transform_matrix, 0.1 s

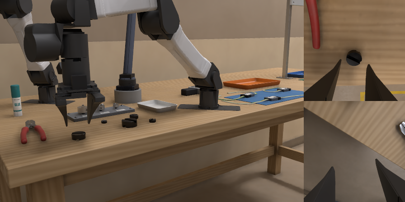R 400 -296 127, -1 1 -100, -6 100 1, 75. L 436 28 44, 0 0 -100, -58 82 0, 47. Camera 1044 369 221, -95 -25 -20, -25 97 -2
right matrix: -0.998 -0.056 -0.005 0.400 -0.056 0.998 0.014 -0.296 0.004 0.015 -1.000 0.127; gripper: 0.075
left matrix: -0.817 -0.576 -0.001 0.436 -0.576 0.817 0.001 0.028 0.000 0.002 -1.000 0.044; gripper: 0.047

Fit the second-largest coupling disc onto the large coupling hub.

left matrix: -0.817 -0.576 0.004 0.437 -0.576 0.817 0.003 0.028 -0.005 0.000 -1.000 0.038
